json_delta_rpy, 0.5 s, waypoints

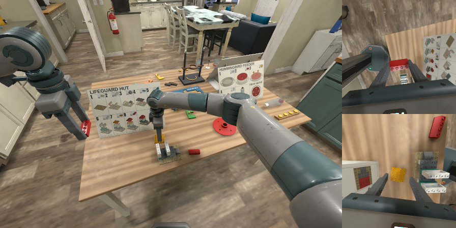R 621 70 63, 0 0 -100, -100 -10 0, 78. L 431 303 348, 0 0 -100, 96 27 0, 63. Base. Head 0 45. Camera 138 3 710, 71 0 -71, 0 -100 0

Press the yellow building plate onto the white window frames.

{"right": {"position": {"x": 1.0, "y": 1.6, "z": -15.8}, "rotation": {"roll": 0.1, "pitch": -0.1, "yaw": 0.0}}, "left": {"position": {"x": 0.0, "y": 0.2, "z": -0.1}, "rotation": {"roll": 0.1, "pitch": 0.0, "yaw": 0.0}, "grip": 0.41}, "base": {"forward": 0.1, "left": -0.1, "turn_left": 0.0}}
